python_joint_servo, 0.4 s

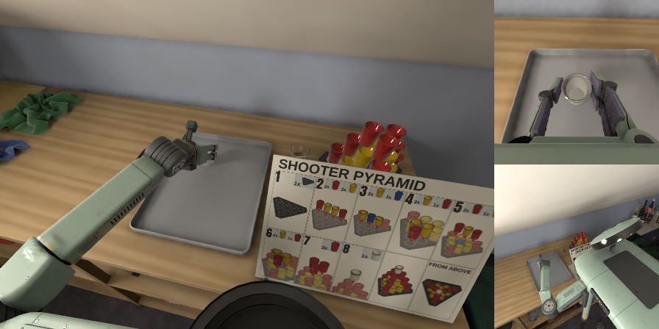R joints -102 81 93 122 121 46 -29, 725 259 65, 77 -1 -64, -1 -100 0, 47. Torso joints 615. Base. Head 12 48. Camera 233 16 583, 66 14 -74, 21 -98 0
arm.servo_j([-1.777, 1.417, 1.627, 2.135, 2.106, 0.799, -0.500])
arm.gripper.move(0.047)
torso.move(0.615)
base.move(0.000, 0.000, 0.000)
head.move(0.210, 0.836)

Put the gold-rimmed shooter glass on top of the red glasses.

arm.servo_j([-1.776, 1.438, 1.600, 2.141, 2.073, 0.812, -0.499])
arm.gripper.move(0.038)
